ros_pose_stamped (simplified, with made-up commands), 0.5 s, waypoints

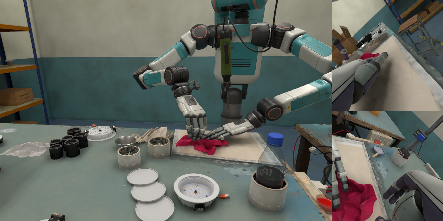R 494 -211 851, 0 0 -100, 81 59 0, 35, tips 15 23 122, 21 72 123, 4 72 123, -13 73 120, -28 75 108. L 388 -83 751, 2 -21 -98, -9 97 -21, 26, tips 56 -104 74, 26 -140 92, 4 -150 96, -17 -142 92, -40 -120 81. Camera 1182 -225 1148, -95 -12 -30, -12 99 -1
right_pose: {position: {x: 0.4937, y: -0.2113, z: 0.8507}, orientation: {x: 0.455, y: 0.891, z: 0.000, w: 0.002}}
right_gripper: {position: 0.0347}
right_thumb: {thumb_x: 0.0150, thumb_y: 0.0227, thumb_z: 0.1218}
right_index: {index_x: 0.0213, index_y: 0.0722, index_z: 0.1227}
right_middle: {middle_x: 0.0037, middle_y: 0.0725, middle_z: 0.1229}
right_ring: {ring_x: -0.0126, ring_y: 0.0733, ring_z: 0.1196}
right_little: {little_x: -0.0280, little_y: 0.0747, little_z: 0.1077}
left_pose: {position: {x: 0.3881, y: -0.0826, z: 0.7511}, orientation: {x: -0.045, y: 0.993, z: -0.108, w: 0.006}}
left_gripper: {position: 0.0263}
left_thumb: {thumb_x: 0.0556, thumb_y: -0.1039, thumb_z: 0.0744}
left_index: {index_x: 0.0265, index_y: -0.1403, index_z: 0.0923}
left_middle: {middle_x: 0.0042, middle_y: -0.1503, middle_z: 0.0961}
left_ring: {ring_x: -0.0173, ring_y: -0.1422, ring_z: 0.0921}
left_little: {little_x: -0.0398, little_y: -0.1201, little_z: 0.0814}

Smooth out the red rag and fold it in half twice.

right_pose: {position: {x: 0.4886, y: -0.2086, z: 0.8370}, orientation: {x: 0.370, y: 0.929, z: -0.001, w: 0.002}}
right_gripper: {position: 0.0352}
right_thumb: {thumb_x: 0.0152, thumb_y: 0.0227, thumb_z: 0.1218}
right_index: {index_x: 0.0213, index_y: 0.0722, index_z: 0.1235}
right_middle: {middle_x: 0.0039, middle_y: 0.0717, middle_z: 0.1227}
right_ring: {ring_x: -0.0129, ring_y: 0.0733, ring_z: 0.1192}
right_little: {little_x: -0.0279, little_y: 0.0739, little_z: 0.1078}
left_pose: {position: {x: 0.3876, y: -0.0790, z: 0.7512}, orientation: {x: -0.021, y: 0.994, z: -0.106, w: 0.002}}
left_gripper: {position: 0.0260}
left_thumb: {thumb_x: 0.0555, thumb_y: -0.1038, thumb_z: 0.0739}
left_index: {index_x: 0.0270, index_y: -0.1397, index_z: 0.0927}
left_middle: {middle_x: 0.0049, middle_y: -0.1495, middle_z: 0.0972}
left_ring: {ring_x: -0.0173, ring_y: -0.1422, ring_z: 0.0923}
left_little: {little_x: -0.0397, little_y: -0.1196, little_z: 0.0818}
